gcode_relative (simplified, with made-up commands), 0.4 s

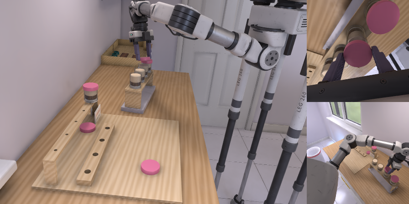R 531 -416 201, -4 24 -97, -99 -16 0, 57. Base. Camera 1143 601 515, -51 -75 -42, -84 53 7

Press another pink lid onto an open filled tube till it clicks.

G91 G1 X1.5 Y-6.4 Z-12.7 A0.0 B0.0 C0.0 S44.8
